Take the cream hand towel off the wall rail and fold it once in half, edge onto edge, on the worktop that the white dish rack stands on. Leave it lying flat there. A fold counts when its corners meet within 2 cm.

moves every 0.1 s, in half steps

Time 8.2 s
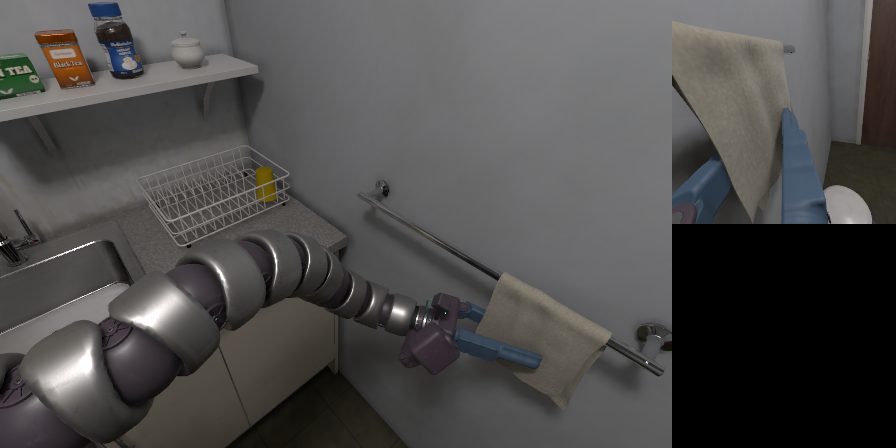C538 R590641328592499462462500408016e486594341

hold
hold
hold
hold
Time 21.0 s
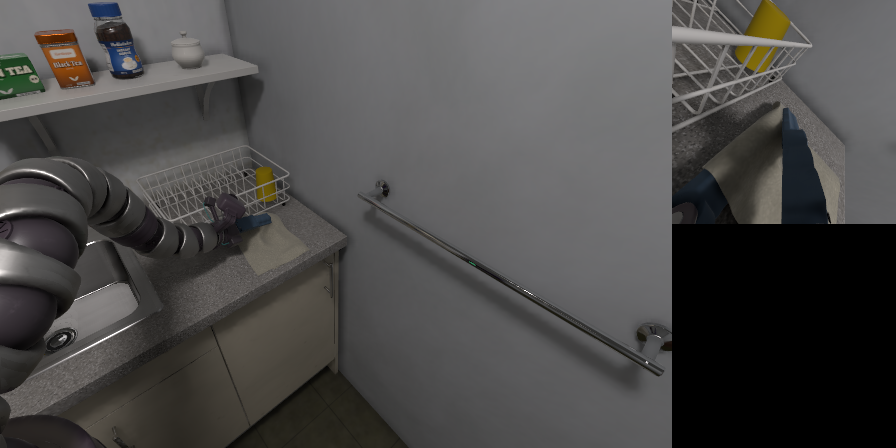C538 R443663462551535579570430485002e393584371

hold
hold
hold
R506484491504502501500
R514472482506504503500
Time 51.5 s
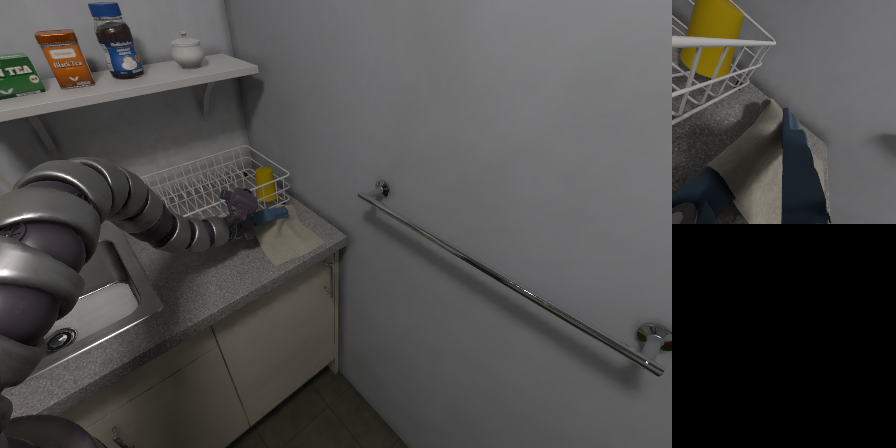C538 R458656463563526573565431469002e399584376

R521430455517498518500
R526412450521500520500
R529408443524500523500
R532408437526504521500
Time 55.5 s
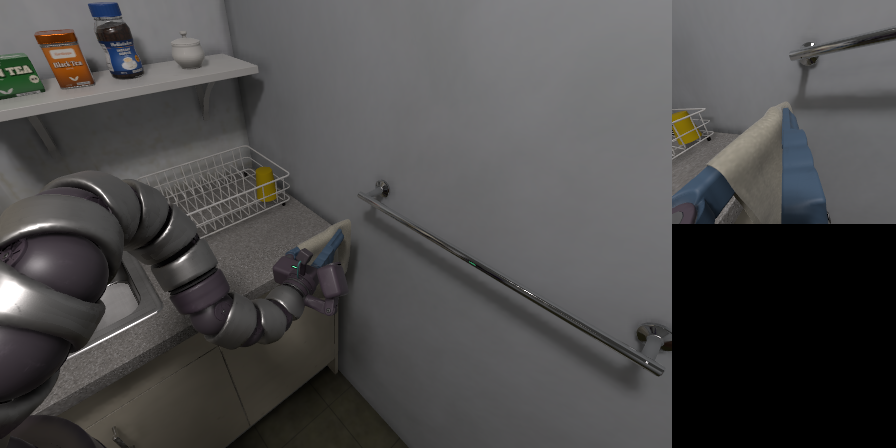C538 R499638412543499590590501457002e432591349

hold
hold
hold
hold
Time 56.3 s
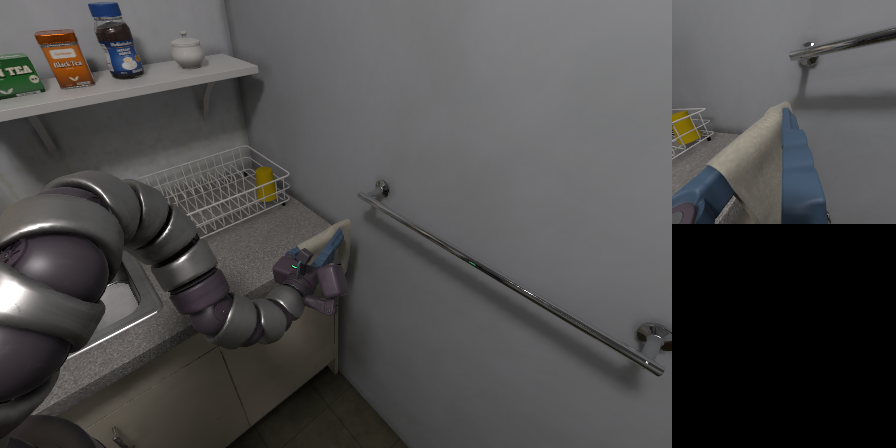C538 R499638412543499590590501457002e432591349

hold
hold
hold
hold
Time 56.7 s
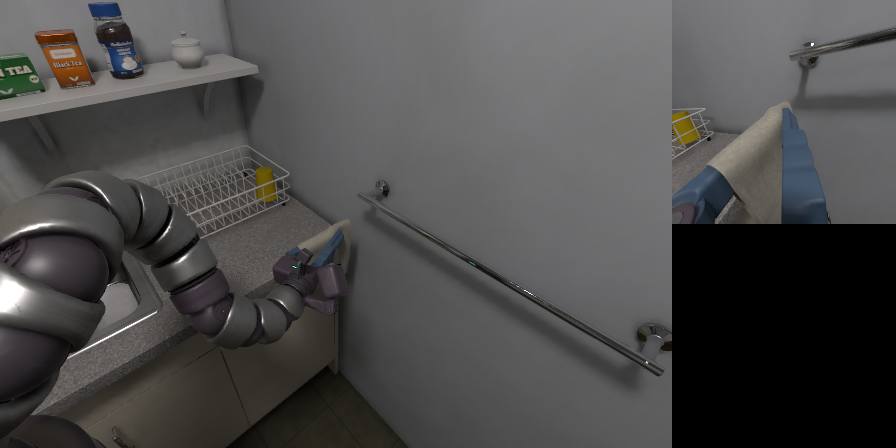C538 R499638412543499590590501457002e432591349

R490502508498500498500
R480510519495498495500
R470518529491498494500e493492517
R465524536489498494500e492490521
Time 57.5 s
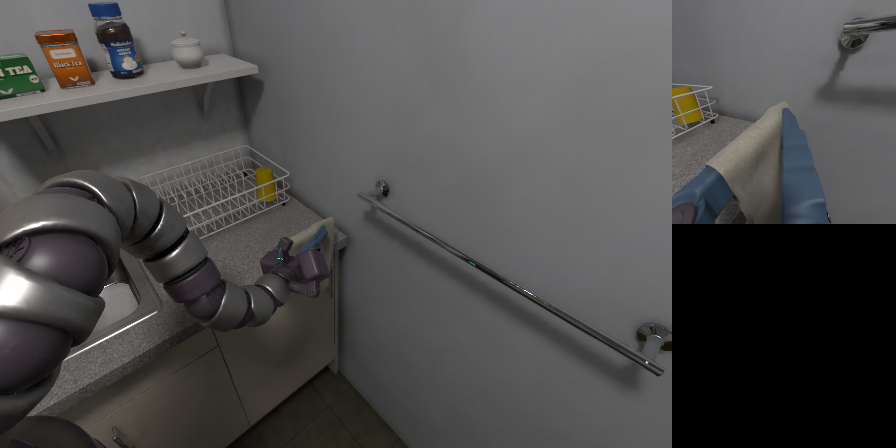C538 R487647427541506591591487460002e425591354

R454516548480498486500e466480520
R454516550478500486500e456482518
R451514552479498484500e460482517
R451514552477500483500e461478521
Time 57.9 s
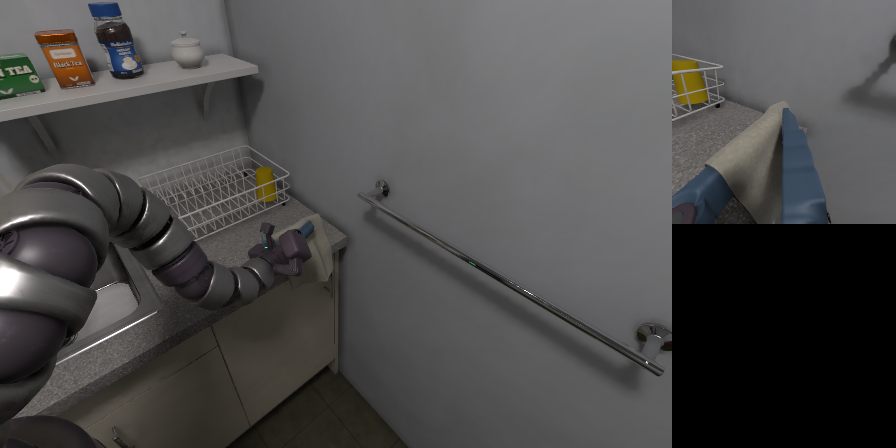C538 R477651438541514590588470464002e417588358

R453516552477500483500e466478520
R451514552479500484500
R449518553477498483500
R449520553477498483500
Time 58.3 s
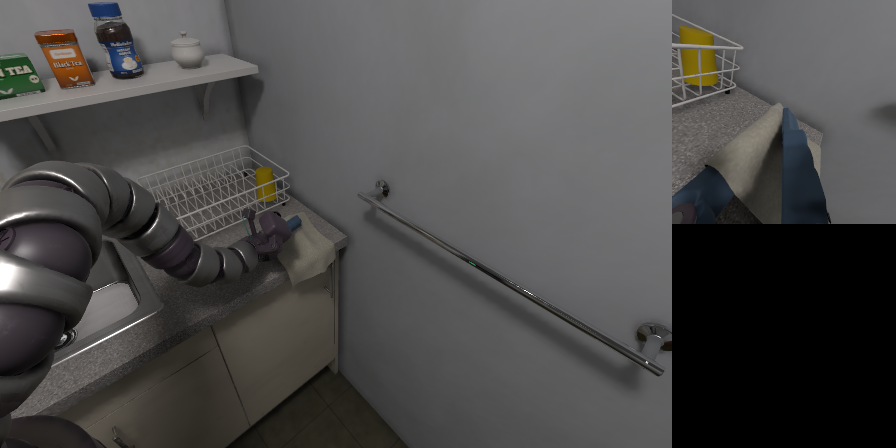C538 R467655450544522587583452470002e410585363

R451518552476498485500
R449518553477498483500
R452520550477498483500
R454518548481498484500
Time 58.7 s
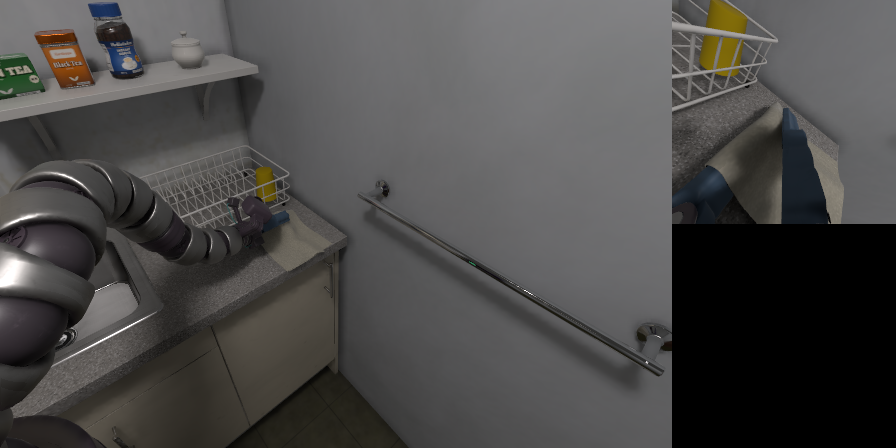C538 R456660462548530582575438479002e406584370

R465514536484500489500
R475506524489500492500
R488500510
hold
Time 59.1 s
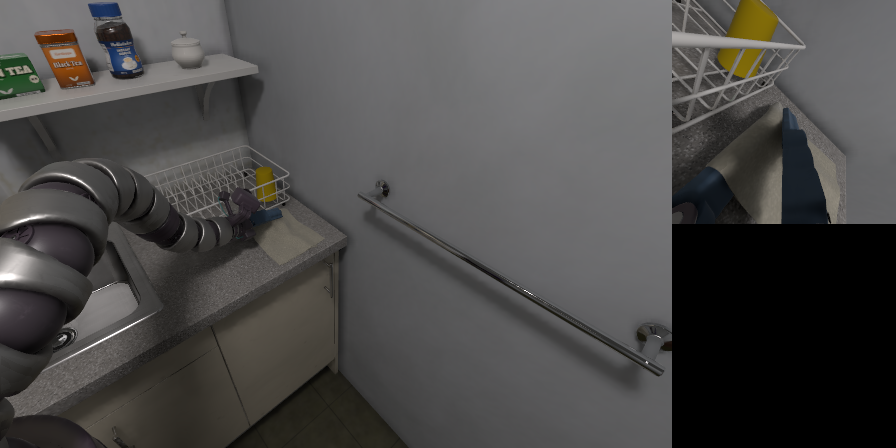C538 R450663469550534580571431485002e403585375

hold
hold
hold
R504486489498502502500
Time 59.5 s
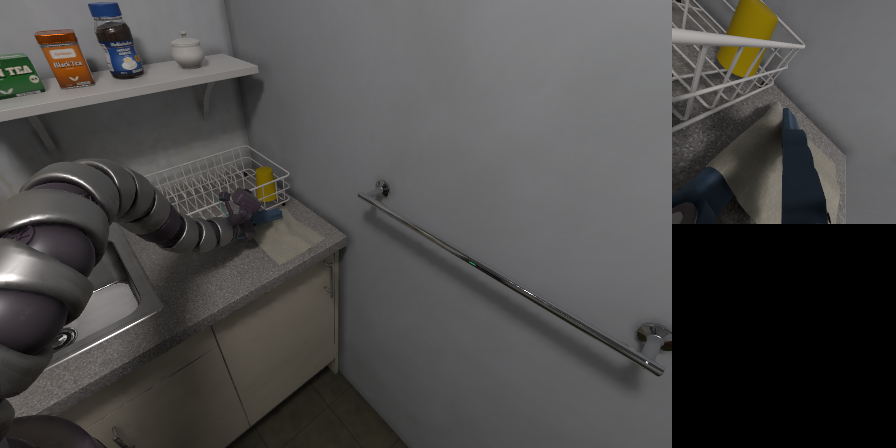C538 R451663468550534580571431485002e403585375

R512472480497506504500
R523454468497514506500
R532438461495518507500
R538424452494524511500
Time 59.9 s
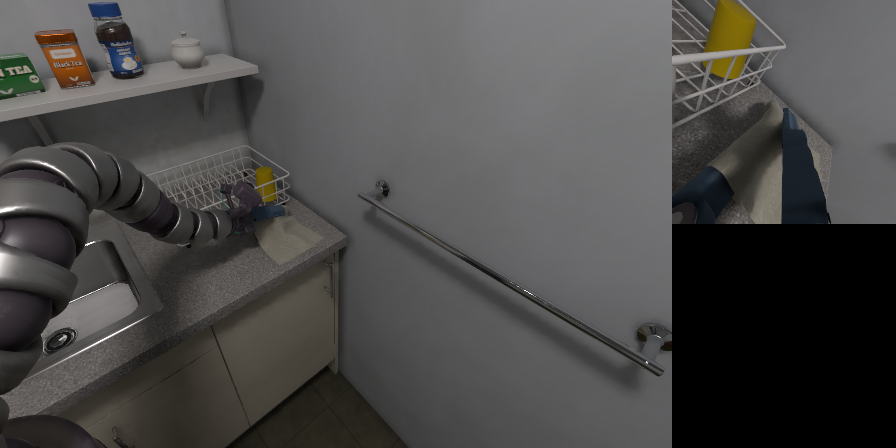C538 R455655463554538575572434482002e401574372

R541420445494526511500
R540418440492526511500
R540420440491528513500
R543424437493526515500e537400475
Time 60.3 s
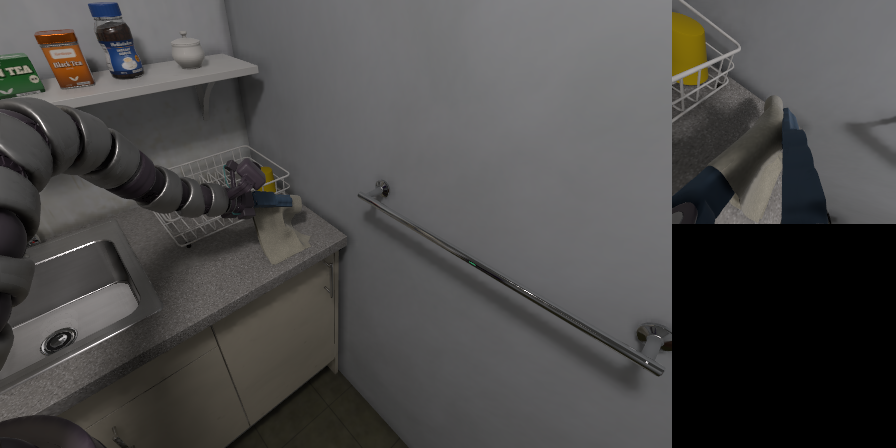C538 R465638451563546562574439471002e401553368

R543426433495524517500e549404467
R546430431495522517500e559410458
R543430433495522517500e562416451
R543432433494522519500
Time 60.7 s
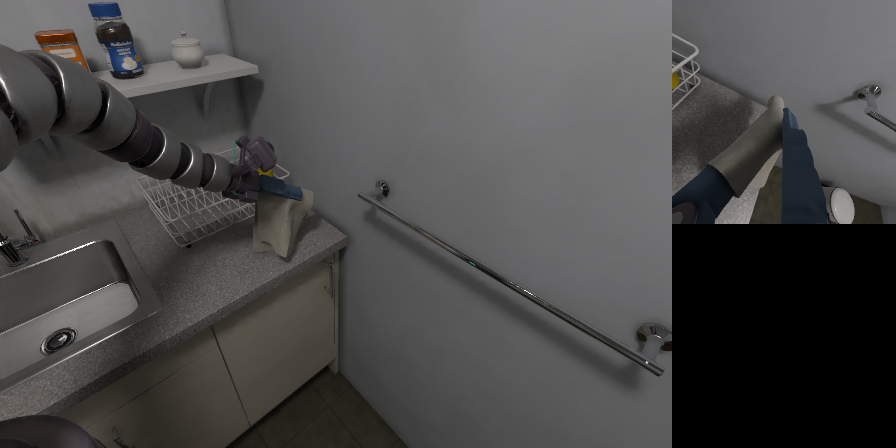C538 R475623437565557550575447462002e412533359

R543434435495522517500
R541436437495522515500
R535444444495518515500
R525462456496514511500
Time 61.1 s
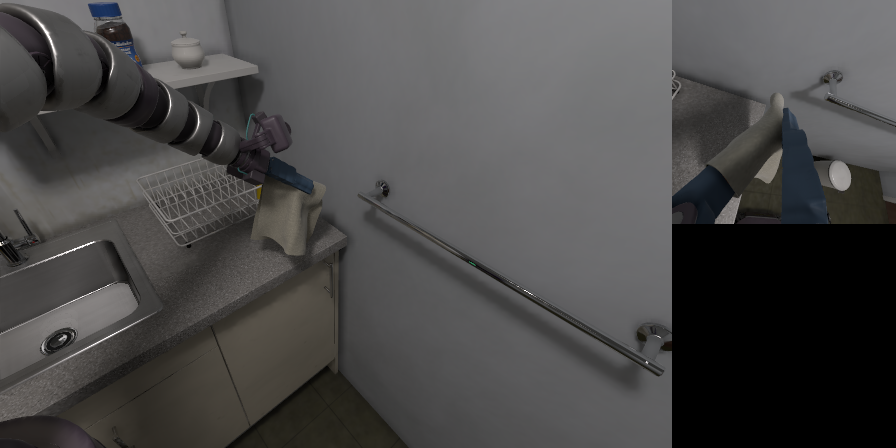C538 R484610424564566539576455453002e425520347

R518472469499510506500
R507482485500506502500
R503492494
hold
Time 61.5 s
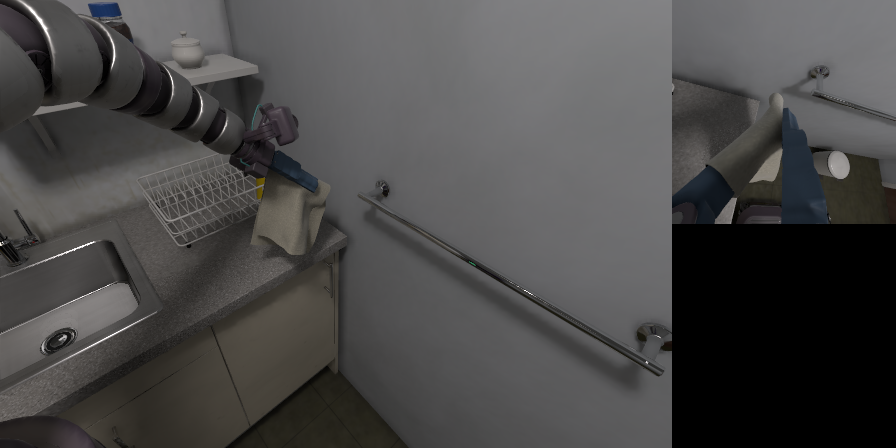C538 R486607421563569535575456450002e427518344

hold
hold
hold
hold
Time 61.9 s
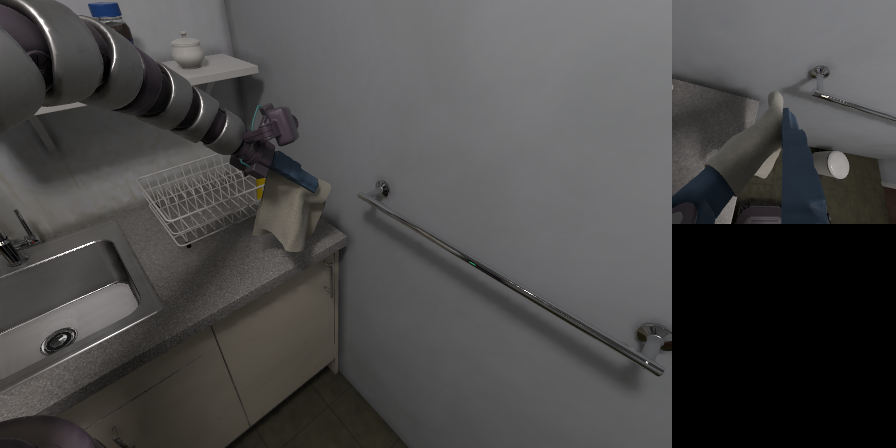C538 R486607421564569535575456450002e427518345

hold
hold
hold
hold
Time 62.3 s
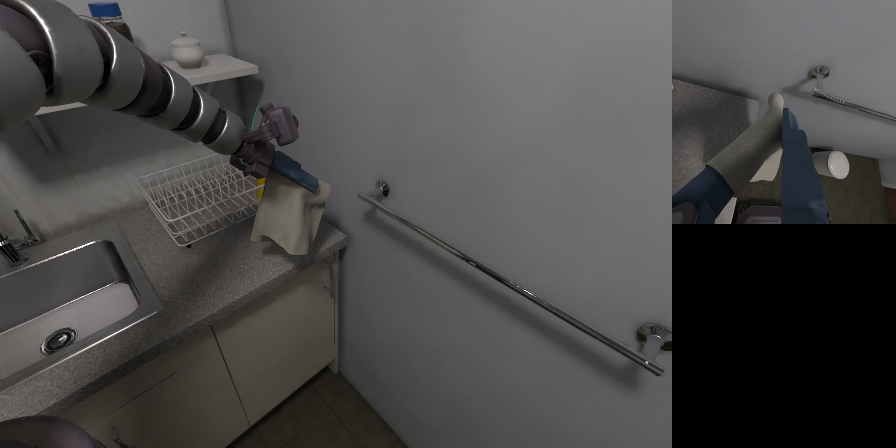C538 R486607421564569535575456450002e427518345

hold
hold
hold
hold
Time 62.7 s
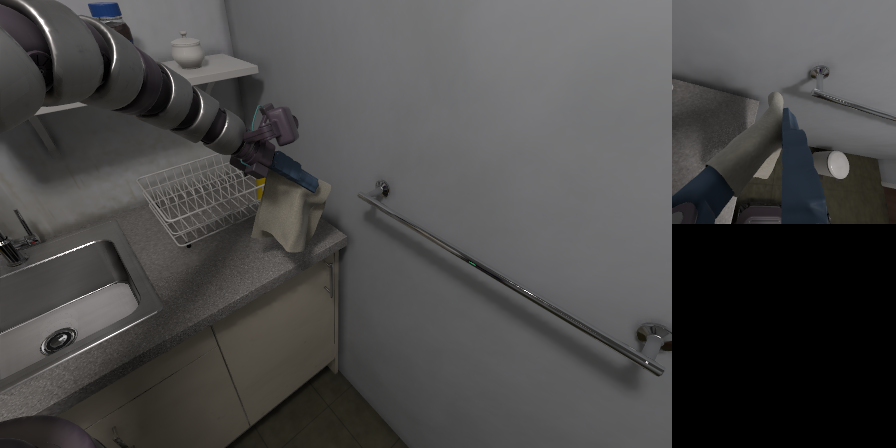C538 R486607421564569535575456450002e427518345

hold
hold
hold
hold
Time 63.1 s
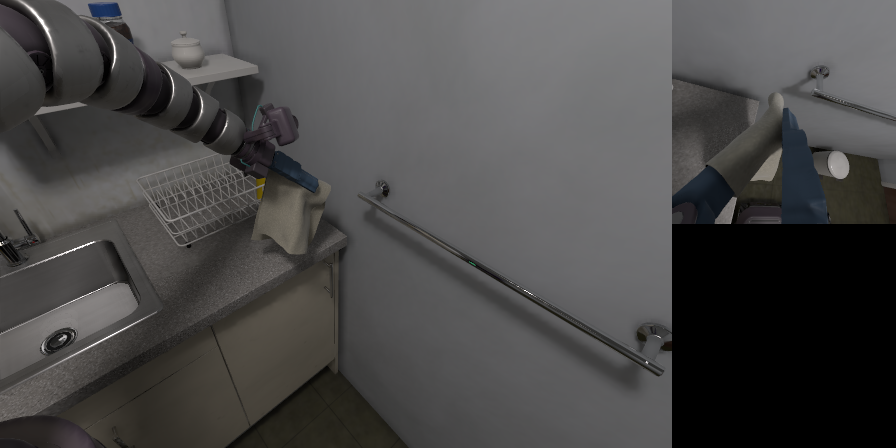C538 R486607421564569535575456450002e427518344

hold
hold
hold
hold
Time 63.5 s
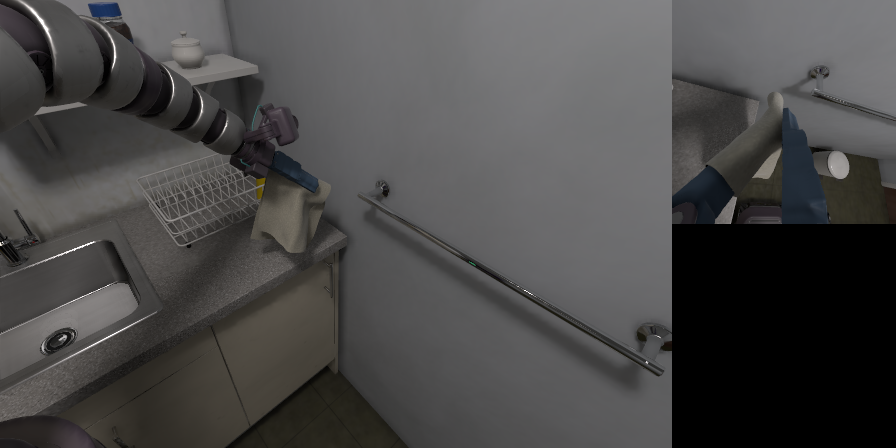C538 R486607421564569535575456450002e427518344

hold
hold
hold
hold
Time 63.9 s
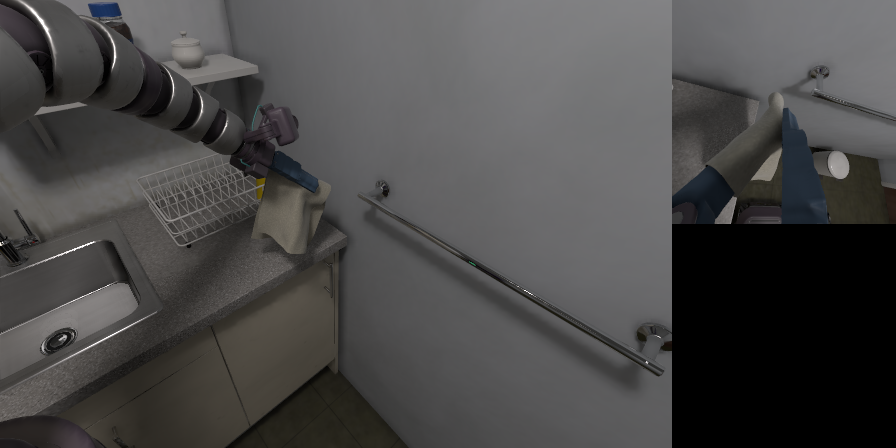C538 R486607421564569535575456450002e427518344

hold
hold
hold
hold
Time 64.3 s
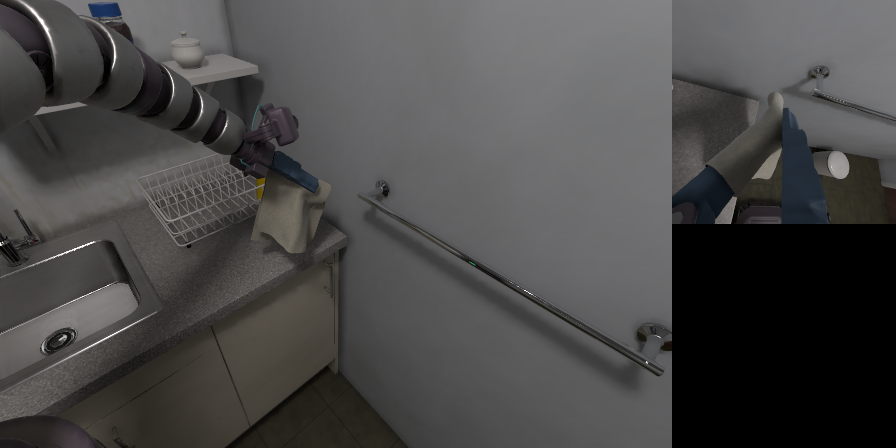C538 R486607421564569535575456450002e427518344

hold
hold
hold
hold
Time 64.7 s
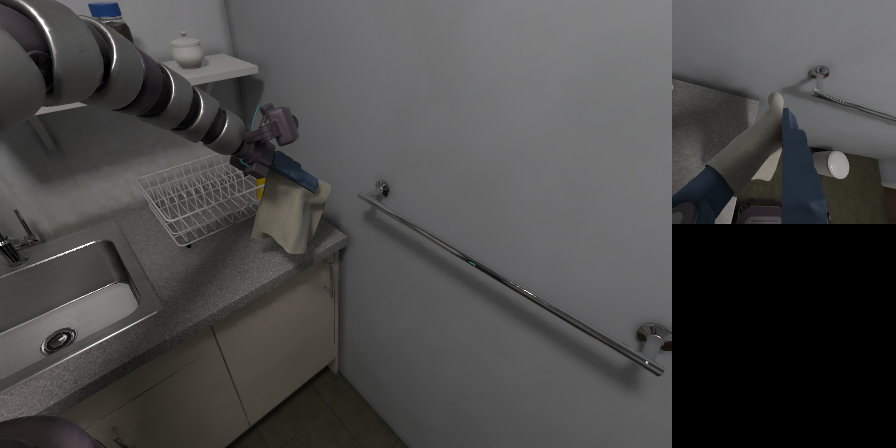C538 R486607421564569535575456450002e427518345

hold
hold
hold
hold
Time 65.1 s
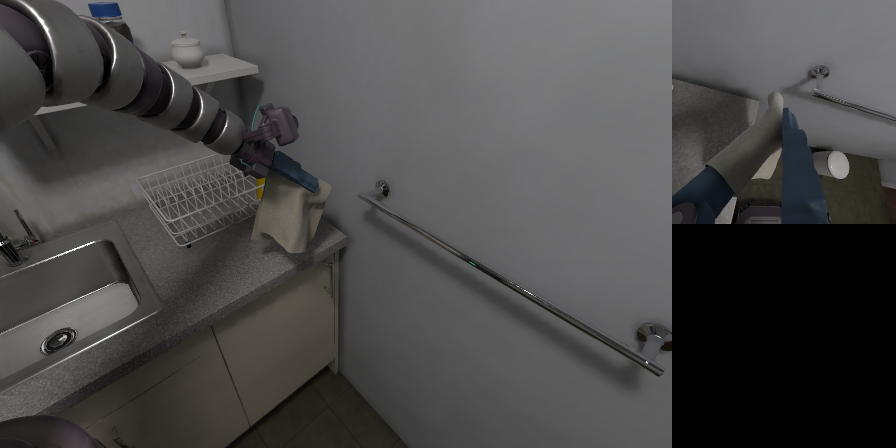C538 R486607421564569535575456450002e427518345

hold
hold
hold
hold
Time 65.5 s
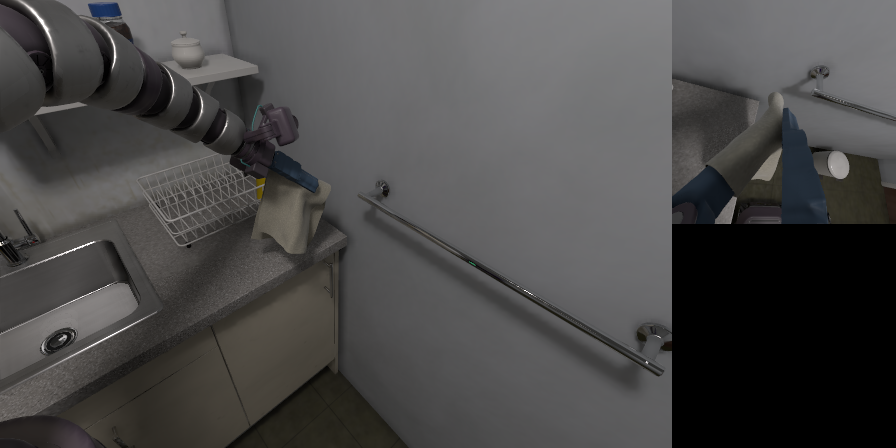C538 R486607421564569535575456450002e427518344

hold
hold
hold
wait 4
R504496489504502501500
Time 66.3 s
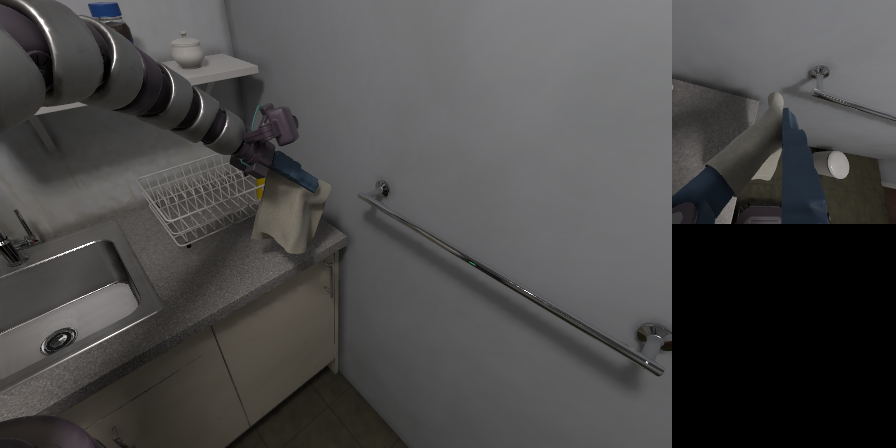C538 R487607421564569535575456450002e427518344

R512498480510506500500
R522500470516512499500
R528506461522518500500e501502486
R534506452527520499500e499506484
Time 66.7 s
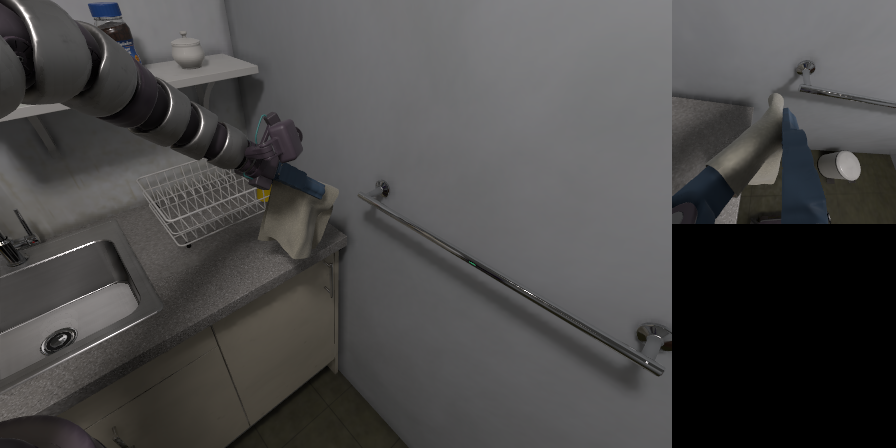C538 R492608414568562538569464437002e427518342

R537506446529522499500
R539508444531524500500
R539508444528526501500
R536506448529526499500e516518491
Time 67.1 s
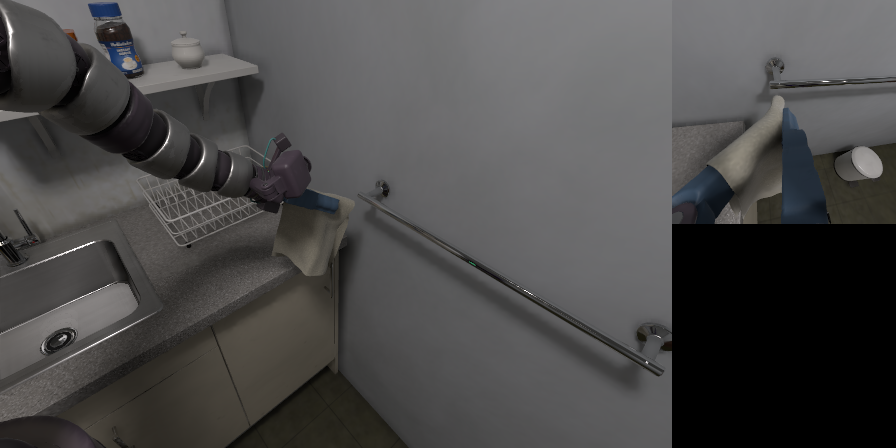C538 R500611403575553540557479421002e425520339

R534510452531526500500e530524492
R528518463529520499500e533532498
R519530473525512499500e537540499
R507546493518494499500e548548495
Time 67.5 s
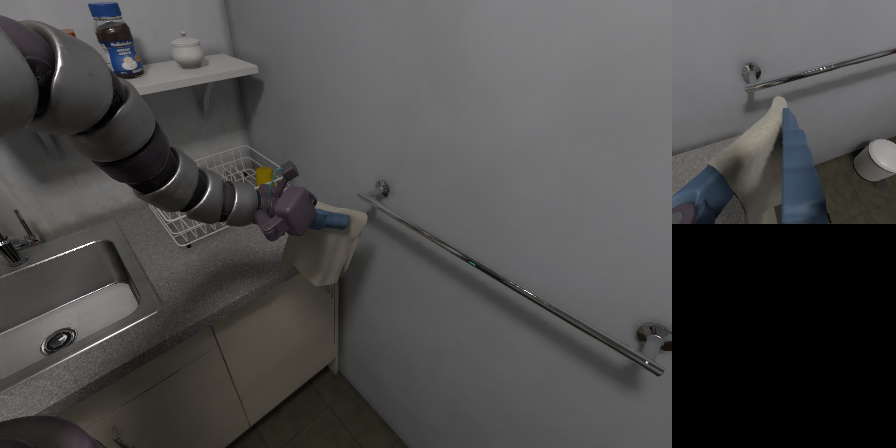C538 R505616397579545542549496413002e432526337

R493562513512476500500e561556489
R481576527508464502500e572566487
R476578532508462502500e559570501
R483550525506474501500e514546521
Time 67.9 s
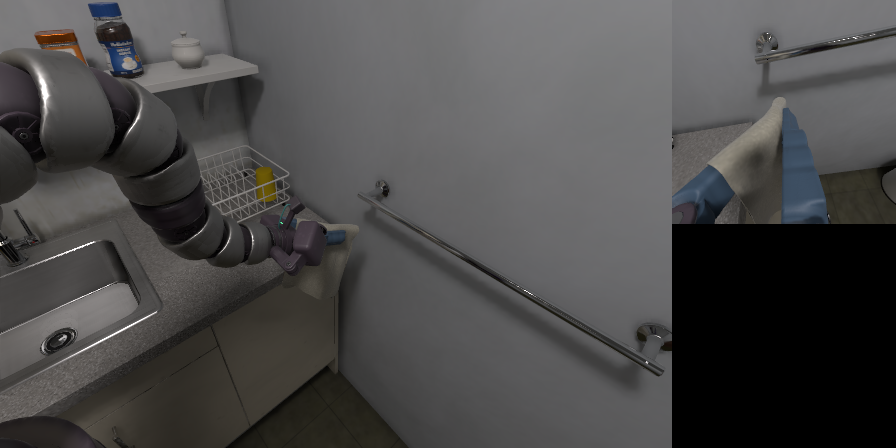C538 R502632402566542562568501426002e444540336

R487534514502484502500e472530539
R493520507502490500500e442526548
R495516505502492500500e432534546
R497516506502492498500e433544540
